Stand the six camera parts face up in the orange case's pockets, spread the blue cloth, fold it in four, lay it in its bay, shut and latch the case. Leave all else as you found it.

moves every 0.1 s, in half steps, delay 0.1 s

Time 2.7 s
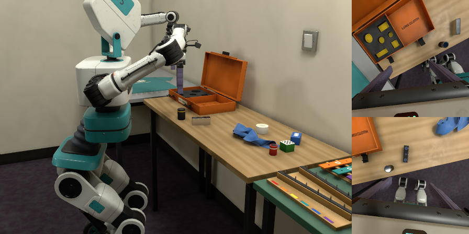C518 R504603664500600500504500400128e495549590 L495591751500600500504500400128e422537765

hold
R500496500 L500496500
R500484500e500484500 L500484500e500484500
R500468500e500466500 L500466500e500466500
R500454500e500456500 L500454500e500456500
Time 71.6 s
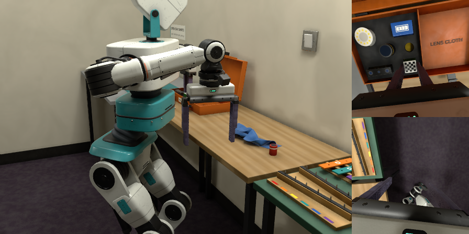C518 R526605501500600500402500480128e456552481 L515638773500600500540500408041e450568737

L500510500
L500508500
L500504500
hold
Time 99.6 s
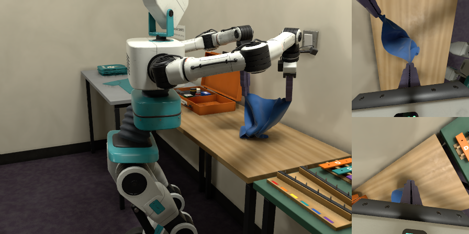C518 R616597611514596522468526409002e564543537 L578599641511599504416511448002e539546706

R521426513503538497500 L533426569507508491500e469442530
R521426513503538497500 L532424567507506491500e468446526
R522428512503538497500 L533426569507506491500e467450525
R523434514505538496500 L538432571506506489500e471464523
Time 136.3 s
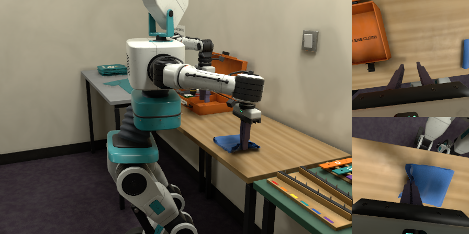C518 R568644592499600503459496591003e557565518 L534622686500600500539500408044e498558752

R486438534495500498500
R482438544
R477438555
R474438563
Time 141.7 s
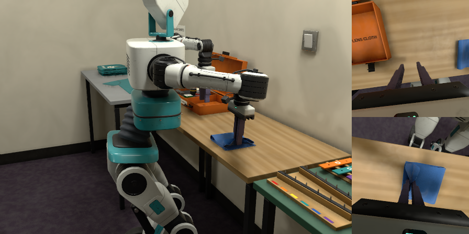C518 R564646604496600508460492591022e561567525 L534622686500600500539500408044e498558752

hold
R501500497 L501500497
R505498487 L505502487
R510494476 L510504472
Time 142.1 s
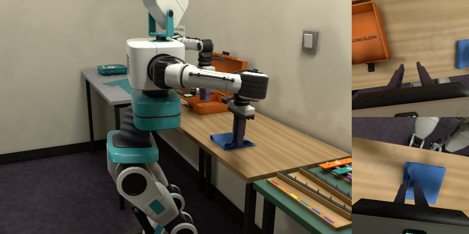C518 R564646603496600507461492591022e560567523 L535622685500600500539500408044e499558751

R513484469 L518504449501500502500
R515472468 L527506428e584490452
R512454476 L533508413e593490438
R510438483499498498540 L537508402e595490422
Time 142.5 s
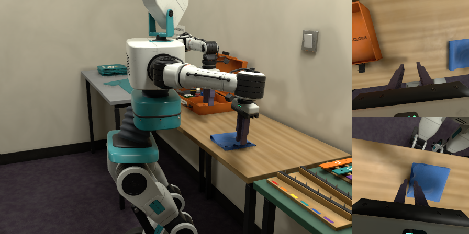C518 R567639596496600508460491591022e557564517 L540624670499600501539501408044e516556740

R518432475497492499540 L539508395
R530432464496486500540 L538508393
R541434453495480498540 L536508394
R544438445494478496540 L535508397
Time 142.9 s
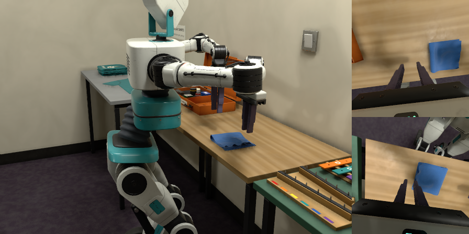C518 R573624589497600505451494587038e553558513 L549626646499600501539501408044e535556719

R544442445494478496540 L532508405
R542448450494480496520 L527510415
R531460465495486498500 L520522440
R520474476497492497500 L514532466
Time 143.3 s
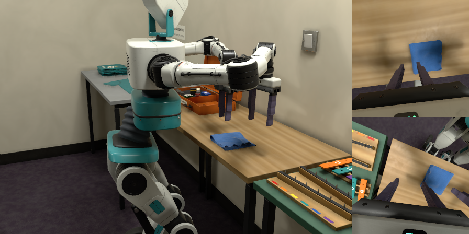C518 R582613578499600501439499579080e550555510 L554629628499600501539501408044e543558701

R511488489497496499500 L507534486
L503530497e501510497
L500518500
R500500500
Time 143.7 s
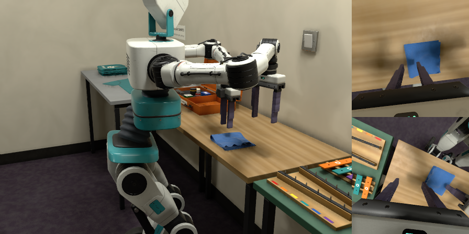C518 R583611577500600500438500578080e550554510 L555635626499600501539501408044e544561700

hold
hold
hold
L502514499497502499500
L504528498492502497500
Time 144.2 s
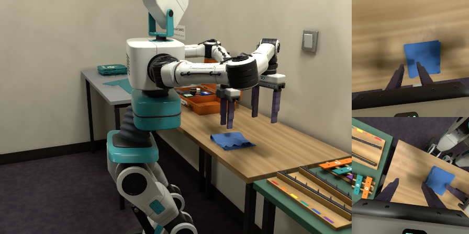C518 R583611576500600500438500578080e550554510 L555636626500600500539500408044e543562700

L504534498492500497500
L504536498492500497500
L504536498
L502530499497500499500
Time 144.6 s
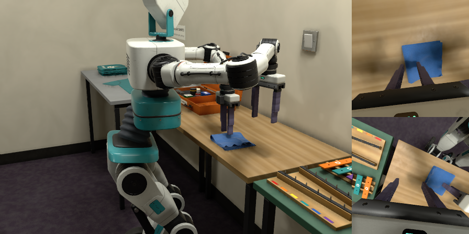C518 R583611577500600500438500578080e550554510 L556644626502600494538494408044e542567703

L500526500
L500522500
L500512500
hold
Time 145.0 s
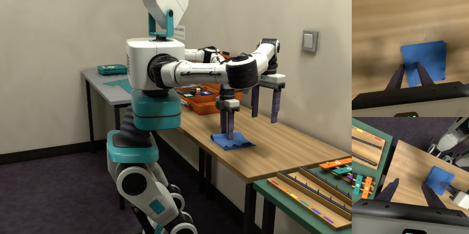C518 R583611577500600500438500578080e550554510 L556648626502600494538493408044e542570703

L500504500500500500460
L500504500500500500460
L500504500500500500460
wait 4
L499502498499500498460
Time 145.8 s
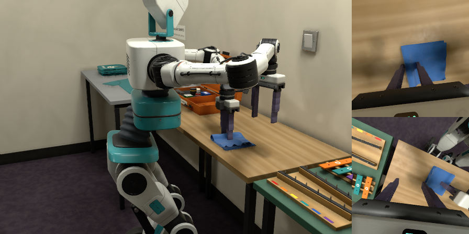C518 R583611577500600500438500578080e550554510 L556648626503600494538493408020e542570703

L498504501500500500500
L498506501
hold
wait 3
L499490507
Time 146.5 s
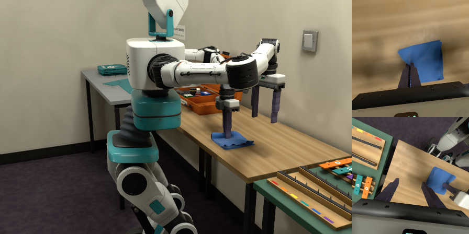C518 R583611577500600500438500578080e550554510 L556648626503600493538493408004e542570703

L499470513503500501500
L501446519503500503500e498462512
Re497490499 L501428523503500503500
L498420527505500502500
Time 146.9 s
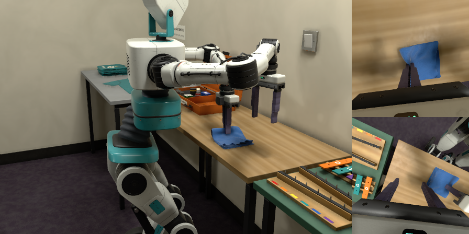C518 R583611576500600500438500578080e550553510 L556640629502600495539495408004e542562706

L500424526505500502500
L501454517
L500486506
hold
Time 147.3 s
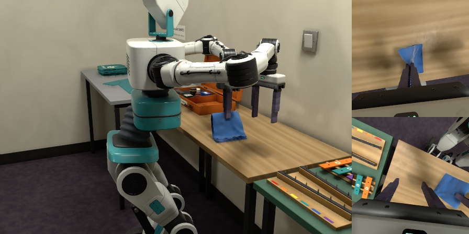C518 R583611577500600500438500578080e550553510 L556627633501600497538497408004e540557708

hold
hold
hold
L500488511
L501474523503500501500
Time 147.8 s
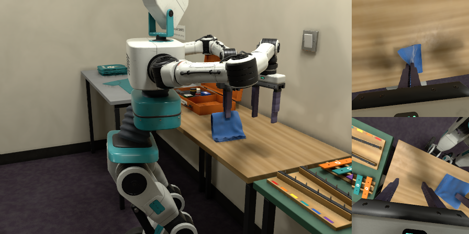C518 R583611576500600500438500578080e550553510 L556626634501600498538498408004e540556709

L502460540
L502454558503500501500
L505458574503500501500
L505466585
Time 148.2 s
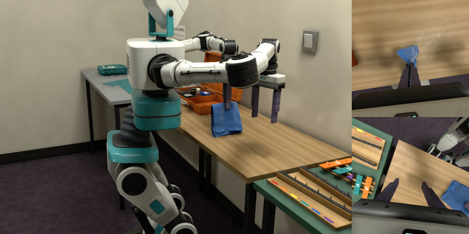C518 R583611576500600500438500578080e550553510 L557617646501600499539499408004e535552719

L507478595
L508486598e446496568
L509490600503498501500
L509492600
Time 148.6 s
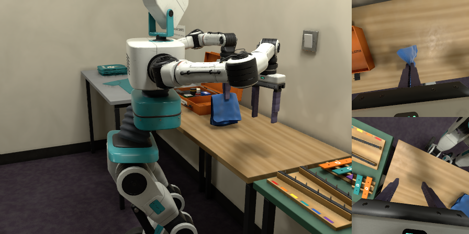C518 R583611577500600500438500578080e550553510 L559613668500600499539499408004e523552734

L509492600
L507492601
L507494601
L505498600500500500500
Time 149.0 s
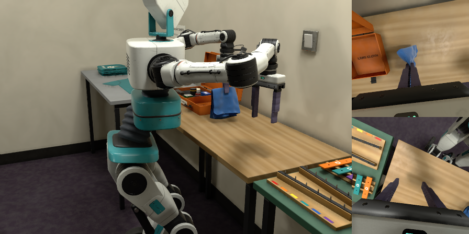C518 R583611577500600500438500578080e550553510 L561611691500600500539500408004e510554745

L499506596497500499500e437506535
L490514591497500497500
L483522585494498496500
L477530581492498497500
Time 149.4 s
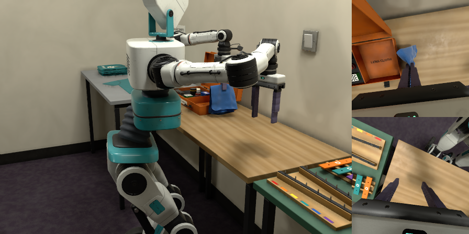C518 R583611576500600500438500578080e550553510 L559614711502600496539495408004e494558753

L476530577490500496500
L475528575489500494500
L472526572489500494500
L470528569489500494500
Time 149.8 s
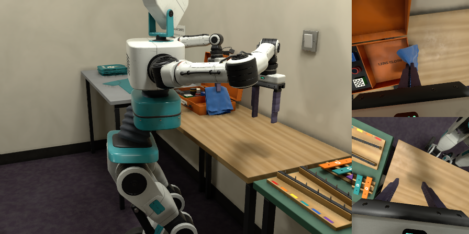C518 R583611577500600500438500578080e550553510 L553620728506599487539486409004e477562757

L473532561487500495500
L477534555487500495500
L479538550487500495500
L482542544487500495500
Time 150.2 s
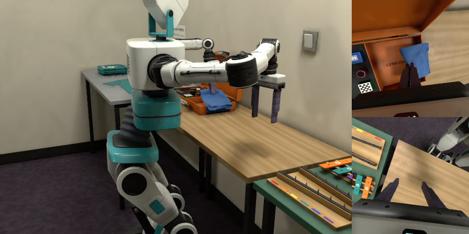C518 R583611576500600500438500578080e550553510 L548628741510597477538475411004e466564757

L482544540489498494500
L483542537489498494500
L486538534490500496500
L489536531492500497500
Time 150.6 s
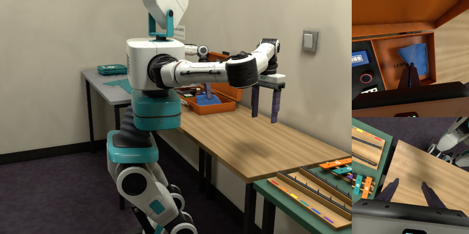C518 R583611577500600500438500578080e550553510 L544637749514594468537465414004e462565757

L488534529495500498500
L487528527497500497500
L488520524
L490514522
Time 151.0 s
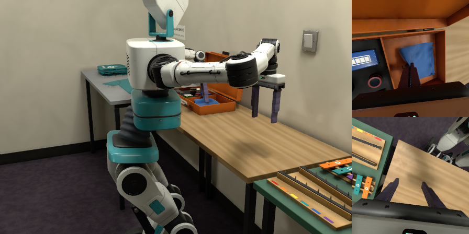C518 R583611577500600500438500578080e550553510 L541644755516592465536462415004e461566757

L495508513498500501500
hold
L500500500
hold
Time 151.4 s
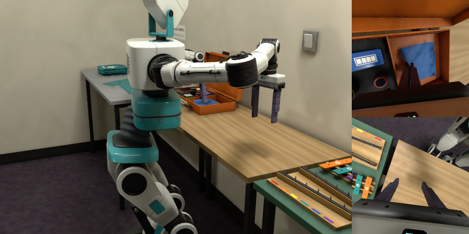C518 R583611577500600500438500578080e550553510 L541645757515592464536461415004e461566757

L500500500500500500517
hold
hold
hold
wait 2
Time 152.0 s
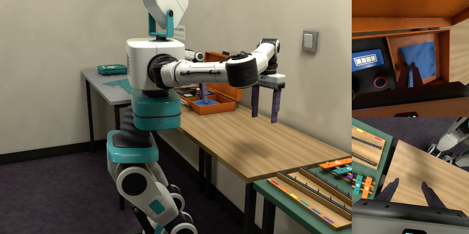C518 R583611577500600500438500578080e550553510 L541645757515592464536461415021e461566757

L500498500
L497486503
L495470509
L495458513
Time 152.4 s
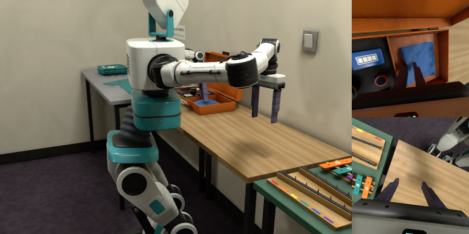C518 R583611577500600500438500578080e550553510 L540642758515592464536461415021e461565757

L494450516
L492446516502500499500
L491444515505500496540
L485440511511498491540
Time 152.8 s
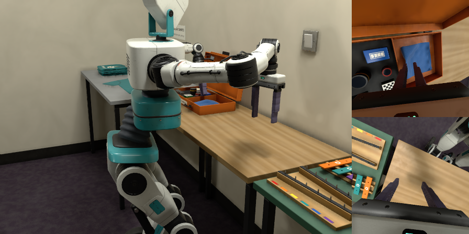C518 R583611577500600500438500578080e550553510 L538630761517593466536462415021e457564757

L478438505522496486540
Re500498500 L472430501533492480540e415502477
L468424500538492476540
L468420500541492474540
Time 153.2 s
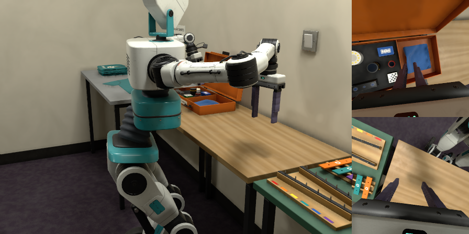C518 R583611576500600500438500578080e550553510 L532614762532594489536478409021e439564752

L475418502540492472540
L496414510538494471540
L518414523532494474540e482512488
L542426533523496477540e516508508
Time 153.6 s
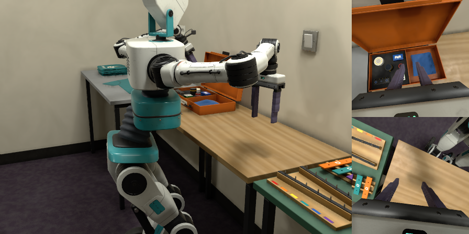C518 R583611576500600500438500578080e550552510 L531595765551584519539497408061e427566746

L558438536514498481535
L568446539508500484500
L571452540506500484500
L571452540507500486500
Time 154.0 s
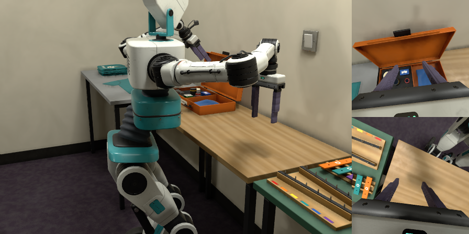C518 R583611576500600500438500578080e550552510 L545582773561575526539499408095e437565751

L571452540507500486500
L570454538507500486500
L562458535507500486500
L548468528504500490500
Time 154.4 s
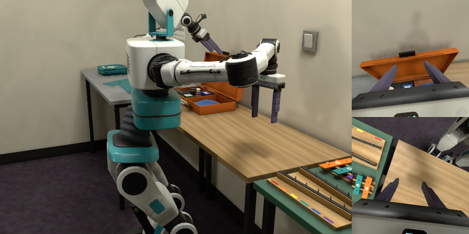C518 R583611577500600500438500578080e550552510 L561572782568567529539500408096e449562755

L532480519503498492500
L516488508
L503496503
hold
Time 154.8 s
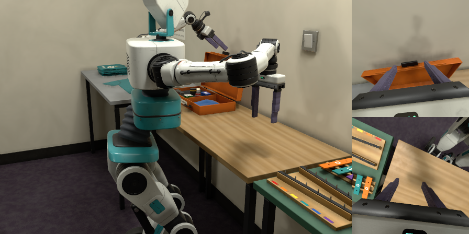C518 R583611576500600500438500578080e550552510 L565569784570564530540500408096e452562756

hold
hold
L509510505
L517518510
L526526515
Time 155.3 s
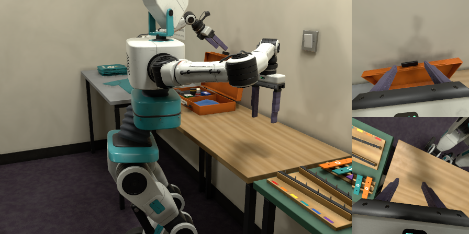C518 R583611576500600500438500578080e550552510 L566571785570564530540500408096e453562756

L528530516
L526526515
L521520513
L511512506
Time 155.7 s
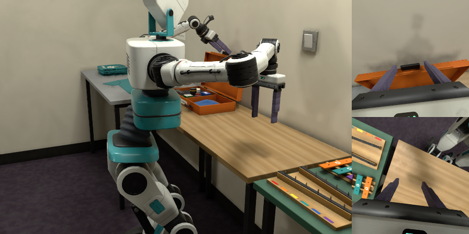C518 R583611577500600500438500578080e550552510 L572576788570564530540500408096e456561756

hold
hold
L498500501500500500470
hold
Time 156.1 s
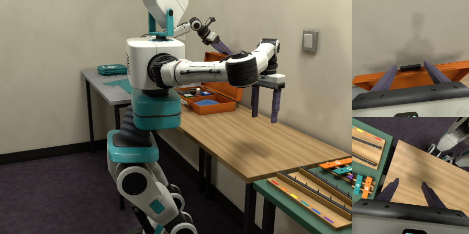C518 R583611576500600500438500578080e550552510 L573577789570564530540500408096e456562756

hold
hold
hold
hold
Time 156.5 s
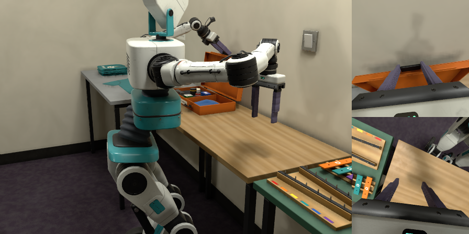C518 R583611576500600500438500578080e550552510 L573577789570564530540500408070e456562756

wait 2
L485496495
L467494488499500503500
L441492477497500508500
L422494468496500510500
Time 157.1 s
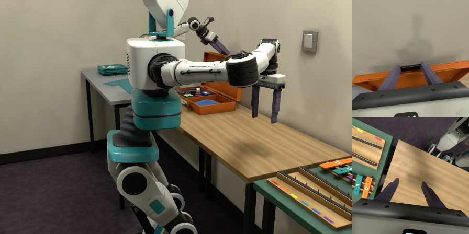C518 R584611576500600500438500578080e550552510 L568577787570565530540500408070e451562755

L411502463495500513500e444512486
L409510462495500513500e443516483
L409520464495502513500e442516474
L411528463495500513500e444514474
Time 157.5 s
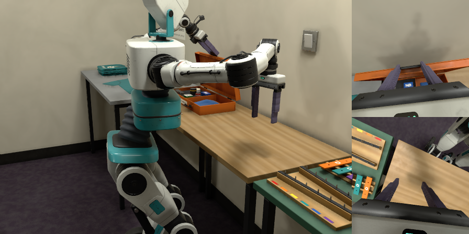C518 R583611576500600500438500578080e550553510 L549577779565571528540500408070e438565751

L412536465495500513500
L415544466493500514500
L420554468494500516500
L424560469493500514500
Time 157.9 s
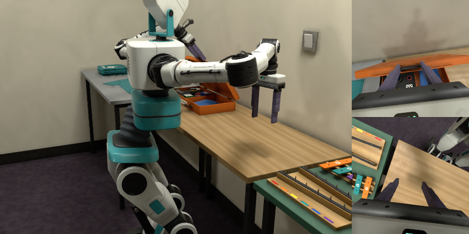C518 R583611576500600500438500578080e550553510 L531586771558577525540500408070e423568743

L428568472495500513500e446518453
L434574476495500513500e452516453
L441580477494500516500e456512456
L448584480494500516500e465508463
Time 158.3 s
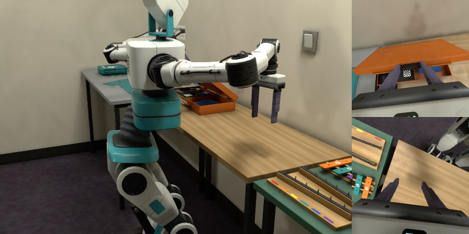C518 R583611576500600500438500578080e550552510 L516600764552582523540500408070e412572732

L459582485495500513500e468506465
L467576488496500510500e480502474
L475564493496500510500e488494486
L482552494e494498492
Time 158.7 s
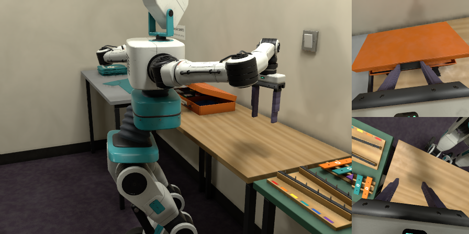C518 R583611576500600500438500578080e550553510 L507618761545587520540500408070e406573725

L488538496497500508500e500498500
L490530498
L493528499498500505500
L493524499498500505500
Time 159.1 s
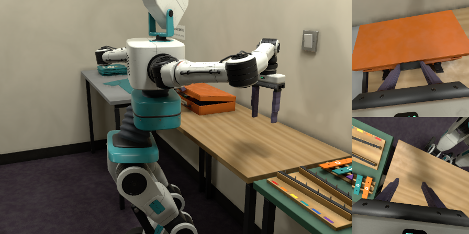C518 R584611576500600500438500578080e550553510 L505626760543589518540500408070e406573724

L496516500
L496512500
L498510501499500503500
L498510501
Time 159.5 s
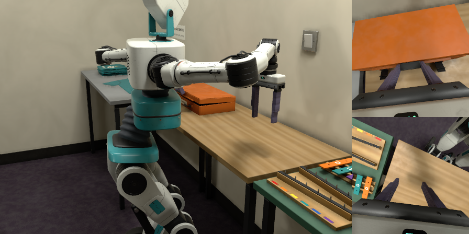C518 R583611576500600500438500578080e550553510 L505629760541589518540500408070e406572725

L498508501500500504500
L498508501
L497508499499500503500
L498508501
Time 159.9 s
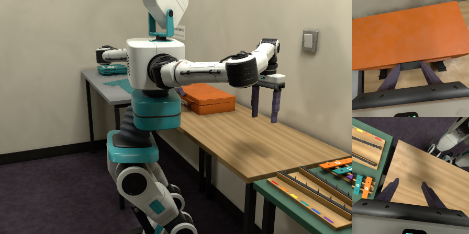C518 R583611576500600500438500578080e550553510 L505631759540590517540500408070e406572725

hold
L498504501
hold
hold
L500500500500500500500
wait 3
